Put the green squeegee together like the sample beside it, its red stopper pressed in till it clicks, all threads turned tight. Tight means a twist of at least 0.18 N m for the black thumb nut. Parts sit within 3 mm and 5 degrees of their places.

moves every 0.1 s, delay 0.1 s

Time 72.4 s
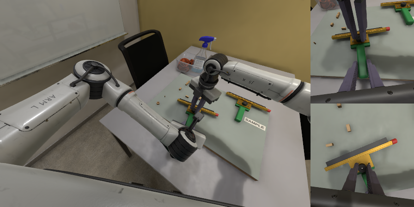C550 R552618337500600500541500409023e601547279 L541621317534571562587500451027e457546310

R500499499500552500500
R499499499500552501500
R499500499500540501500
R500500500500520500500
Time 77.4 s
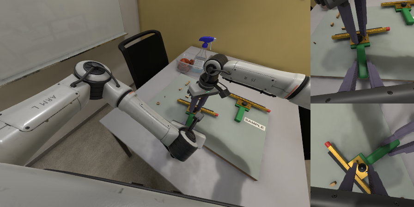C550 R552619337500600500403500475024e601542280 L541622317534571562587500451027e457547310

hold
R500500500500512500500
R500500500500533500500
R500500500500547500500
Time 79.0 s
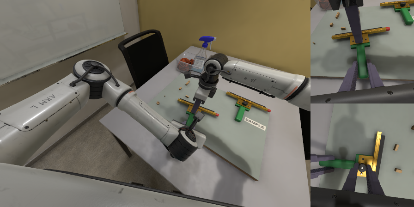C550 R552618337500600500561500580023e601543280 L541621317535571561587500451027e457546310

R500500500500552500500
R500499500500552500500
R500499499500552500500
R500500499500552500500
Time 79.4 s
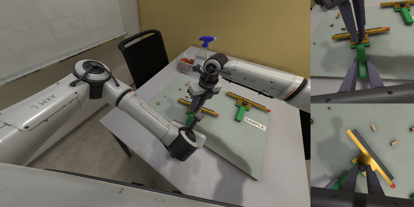C550 R552618337500600500599500513023e601545280 L541621317535571562587500451027e457546310

R500500499499552500500
R500500499499552500500
R499499499500552500500
R499499499500552500500
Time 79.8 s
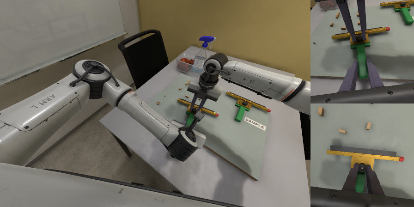C550 R552618337500600500579500439023e601546280 L541621317535571562587500451027e457546310

R500500499500552500500
R500500499500552500500
R500500499500552500500
R499499499500552500500
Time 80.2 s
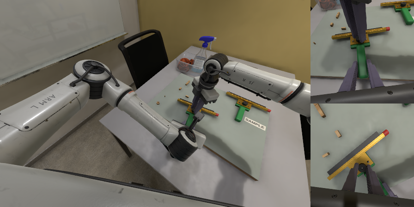C550 R552618337500600500513500401023e601548279 L541621317535571562587500451027e457546310

R499499499500552500500
R499500499500541501500
R500500500500520501500
hold
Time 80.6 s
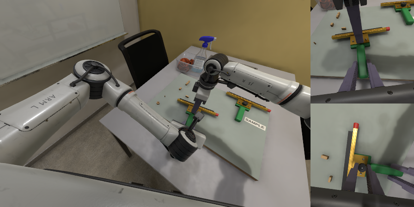C550 R552618337500600500450500413023e601550279 L541621317534571562587500451027e457546310

hold
hold
R500499499500500500510
R500499499500500500509
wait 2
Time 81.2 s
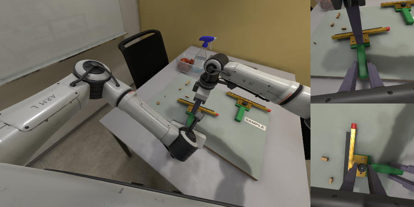C550 R552618336500600500449500414033e601550279 L541621317534571562587500451027e457546310

R500500501500488500500
R500500501500467500500
R500500500500453500500
R500500500500449500500e500493501
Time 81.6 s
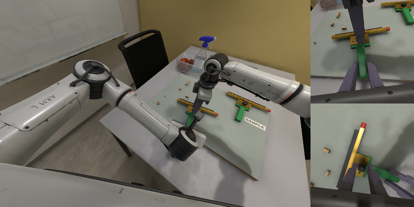C550 R552618337500600500479500402032e601549279 L541621317534571562587500452027e457546310

R500500500500448500500
R499500500500448500500
R500500500500448500500
R500500500500448500500
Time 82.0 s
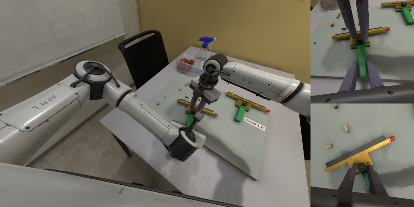C550 R552619337500600499554500416032e601548279 L541622317534571562587500452027e457547310

R500500500500448500500
R500500500500448500500
R500500500500448500500
R500500500500448500500
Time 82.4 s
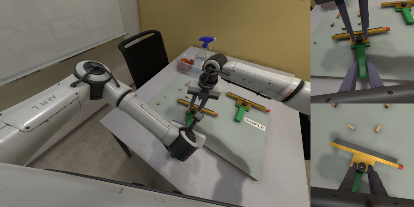C550 R552619337500600500598499478032e601546280 L541622317534571562587500452027e457547310

R500500500500447500500
R500500500500447500500
R500500500500448500500
R500500500500448500500
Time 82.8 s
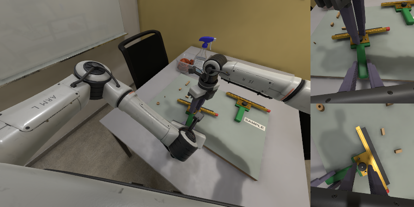C550 R552619337501600500584499554032e601545280 L541622317534571562587500452027e457547310

R500500500500448500500
R500500500500448500500
R500500500500448500500
R500500500500448500500
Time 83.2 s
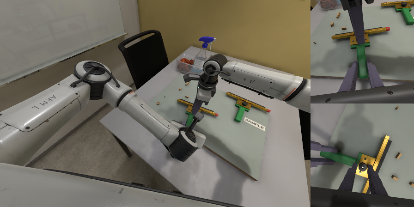C550 R552619337501600501521499598032e601544280 L541622317534571562587500452027e457547310

R500500500499448500500
R500500500499448500500
R500500500500448500500
R500499500500448500500
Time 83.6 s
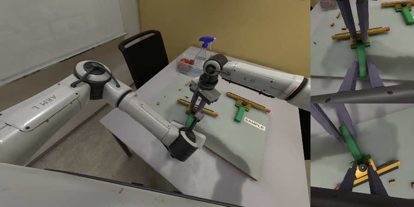C550 R552619337500600500446500584032e601544280 L541622317534571562587500452027e457547310

R500499500500460500500
R500500500500480500500
hold
hold
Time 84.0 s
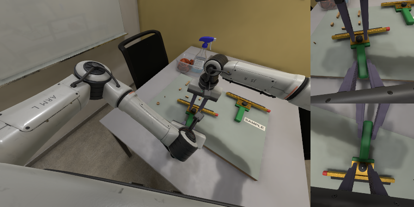C550 R552619337500600500414500550032e601543280 L541622317534571562587500452027e457547310

R500500500500501500468
hold
hold
hold
hold
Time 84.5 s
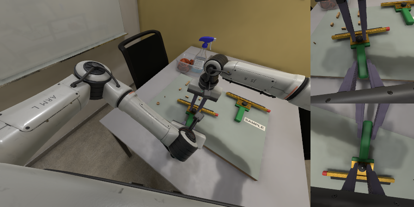C550 R552619337500600500414499551023e601543280 L541622317534571562587500451027e457547310

hold
R500500500500511500500
R500500500500531500500
R500500500500545500500
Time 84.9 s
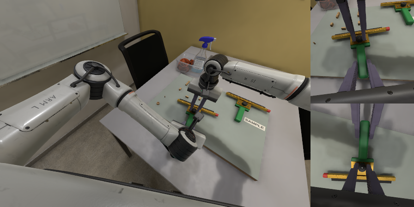C550 R552619337500600501421499562023e601543280 L541622317534571562587500451027e457547310

R500500500500549500500e500499500
R500500500500549500500
R500500499500549500500
R501500499500549500500
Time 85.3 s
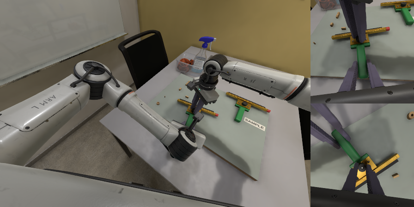C550 R552619337500600501482499598023e601543280 L541622317535571562587500451027e457547310

R501500499500550500500
R500500500500550500500
R500500500500550500500
R500500500500549500500
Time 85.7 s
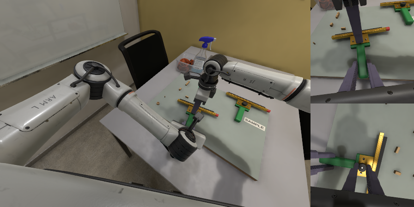C550 R552619337500600500554499584023e601545280 L541622317535571562587500451027e457547310

R500500499500549500500
R500500499500550500500
R500500499500550500500
R500500499500549500500e500500500
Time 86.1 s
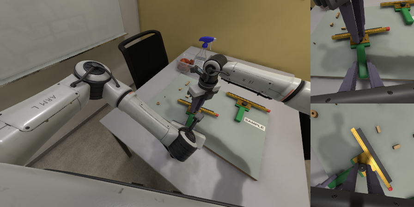C550 R552619337500600500597500525023e601546280 L541622317535571562587500451027e457547310

R500500499500549500500
R500500499500550500500
R500500499500550500500
R500500499500538500500
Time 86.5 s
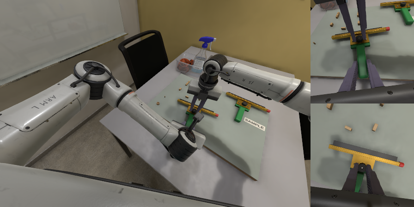C550 R552619337500600500588500453023e601547280 L541622317535571562587500451027e457547310

R500499500500519500500
hold
hold
R500500499500516500500
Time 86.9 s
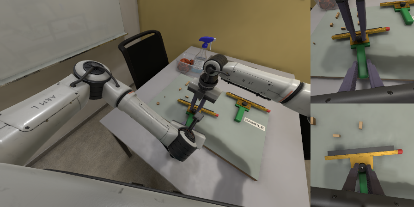C550 R552619337500600500573500432023e601547279 L541622317535571561587500450027e457546310

R500500499500530500500
R500500499499523500500
hold
hold
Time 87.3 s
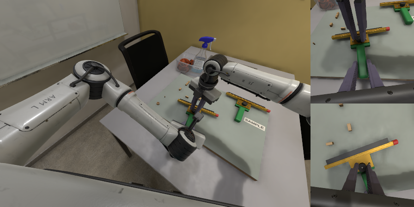C550 R552619337500600500552500415023e601548279 L541622317535571561587500450027e457546310

R499499500500501500517
hold
hold
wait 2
R500500500
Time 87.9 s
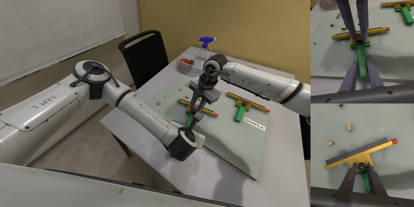C550 R552619337500600500552500415040e601548279 L541622317534571562587500451027e457547310

hold
R500496500
R501490500
R503482499501501500500
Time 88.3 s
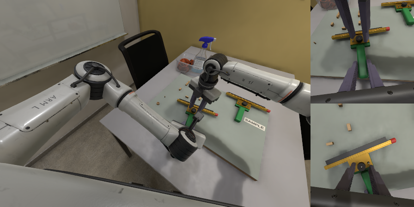C550 R552618336500600500551499414040e601548280 L541622317534571562588500452027e457547310

R507476497502501500500
R517476491505500501500 L500495500498500501500
R527479486509500501500 L500490501495500503500
R535481482511500501500 L501484503490500506500
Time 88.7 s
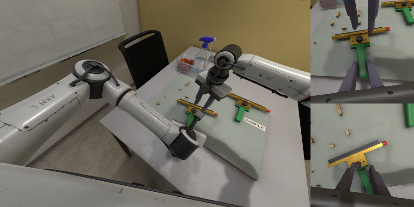C550 R558608334500600506551505414040e606544276 L541621317533573560588500452027e457546310

R537482481512500500500 L502479504487500508500
R537483480512500500500 L503477505485500508500
R535484481511500501500e530491453 L504478506485500508500
R527488486508499501500 L505479508485500509500
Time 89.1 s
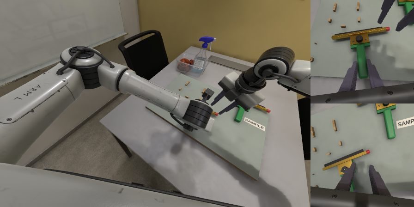C550 R573600326499597524551521416040e623541257 L542612319523588542587500451027e456538312

R517492491504499500500 L505481507486500508500
R508496496502500500500 L503488504492500504500
hold
L499503499504500498500
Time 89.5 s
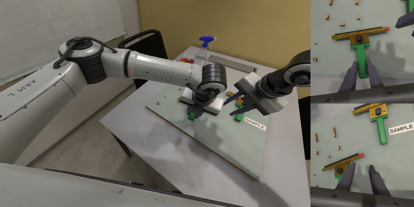C550 R580596322498595531551528418040e630538245 L543605321514595526587500451027e459533311

L498508497507500496500
L497511495509500495500e493501503
L497511495510500495500e495500502
L498511496509500495500
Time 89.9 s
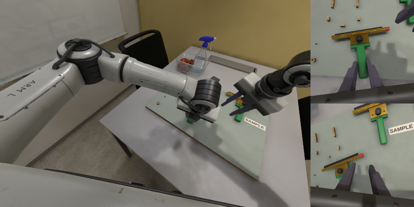C550 R580597322498595531551527418040e630539245 L542609320520591537587501451027e457534311

L497512496508500495500
L498511497508500495500
L499509497508500495500
L499508497507500496500
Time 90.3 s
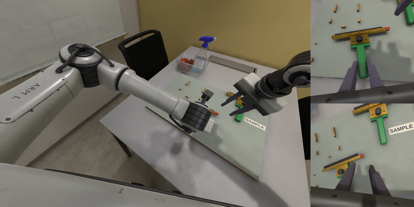C550 R580597322498595531551527418040e630538245 L542614318526584548587500451027e456536312

L499509497506500497500
L499508499506500497500
L499507499506500497500
L499506499505500498500
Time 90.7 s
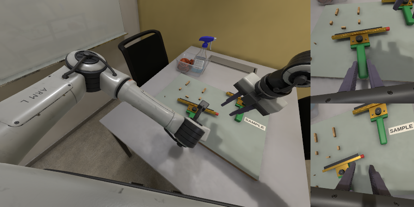C550 R580597322498595531551527418040e630538245 L541618317531577555587500451027e457540311

L500505499504500498500
L500505499503500498500
L500504499503501498500
L500503500503500498500
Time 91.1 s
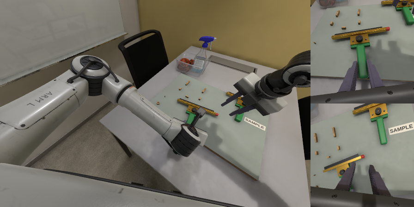C550 R580597322498595531551527418040e630538245 L541620317533573559587500451027e457543311

L500503500503500499504
L500503500502500499500
L500502500501500499508
hold
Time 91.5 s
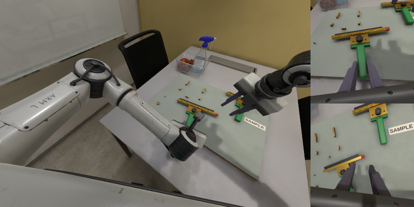C550 R580597322498595531551527418040e630538245 L541622317534571562587500451027e458545310

L499501500500500500519
hold
L500501500
hold
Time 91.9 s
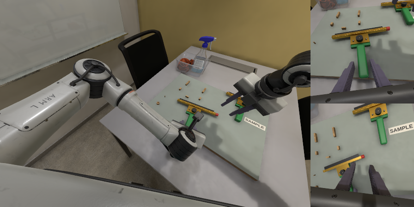C550 R580597322498595531551527418040e630538245 L541622317534571562587500451046e458545310

hold
hold
L500489499
L500478499e499485502
L499471499e497480503
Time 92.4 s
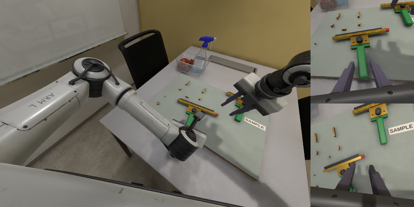C550 R580597322498595531551527418040e630538245 L541619317535571562587500451046e457545310

L498468497e498479502
L497465495
L496464495
L497477496
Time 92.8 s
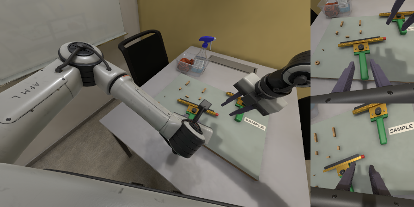C550 R580597322498595531551527418040e630538245 L540604315535571562587500451046e456536312

L499493499
hold
hold
hold
